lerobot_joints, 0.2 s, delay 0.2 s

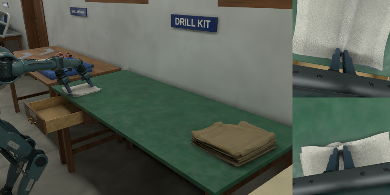R joints 85 -2 -105 42 -102 59 -129, 669 -11 822, 43 0 -90, 1 -100 0, 12. L joints 65 11 -78 92 48 -92 75, 486 -17 820, 33 -1 -95, -1 -100 1, 9. Torso joints 337. Base. Camera -296 -2017 1519, 56 75 -35, 79 -61 -4
{"right_j1.pos": 84.9, "right_j2.pos": -1.9, "right_j3.pos": -105.4, "right_j4.pos": 42.4, "right_j5.pos": -102.2, "right_j6.pos": 58.8, "right_j7.pos": -128.7, "right_grip.pos": 11, "left_j1.pos": 65.3, "left_j2.pos": 11.5, "left_j3.pos": -77.8, "left_j4.pos": 92.0, "left_j5.pos": 47.7, "left_j6.pos": -91.7, "left_j7.pos": 74.7, "left_grip.pos": 8, "t1.pos": 337.0, "forward.pos": 0.0, "left.pos": 0.0, "turn_left.pos": 0.0}

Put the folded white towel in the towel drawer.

{"right_j1.pos": 85.5, "right_j2.pos": -1.7, "right_j3.pos": -104.6, "right_j4.pos": 42.3, "right_j5.pos": -101.0, "right_j6.pos": 59.9, "right_j7.pos": -129.8, "right_grip.pos": 6, "left_j1.pos": 65.9, "left_j2.pos": 11.3, "left_j3.pos": -77.1, "left_j4.pos": 91.8, "left_j5.pos": 49.0, "left_j6.pos": -92.9, "left_j7.pos": 74.2, "left_grip.pos": 4, "t1.pos": 336.5, "forward.pos": -0.2, "left.pos": -0.1, "turn_left.pos": 0.0}
